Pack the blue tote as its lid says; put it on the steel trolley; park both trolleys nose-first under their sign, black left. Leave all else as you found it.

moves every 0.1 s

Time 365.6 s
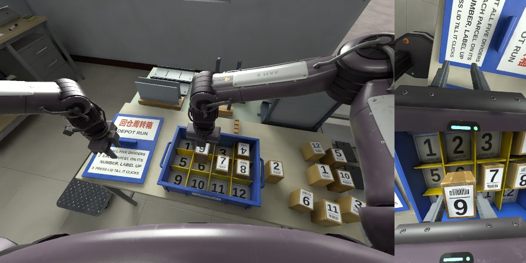C555 R508638324500600500598500479056e574540305 L422642324500600500501500600040e389526274 E500554

R501512499500501500500
R502526499
R502538499
R501544499
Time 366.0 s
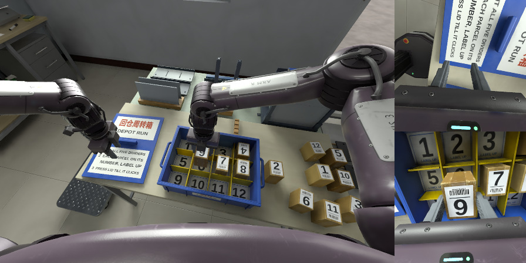C555 R508649325500600500598500479056e572547306 L422642324500600500501500600040e389526274 E500554

R501544499
R501538499
R501527498
R501517498500500500510e493507500
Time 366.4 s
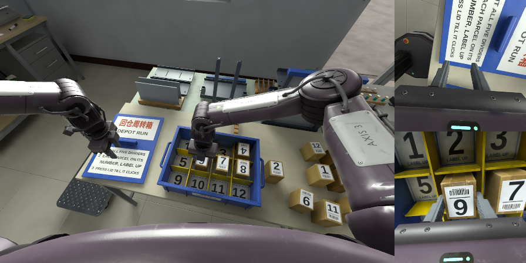C555 R509666324500600500598500479056e569557306 L422642324500600500501500600040e389526274 E500554

R501507499500500500509e493503501
R501501499
hold
hold
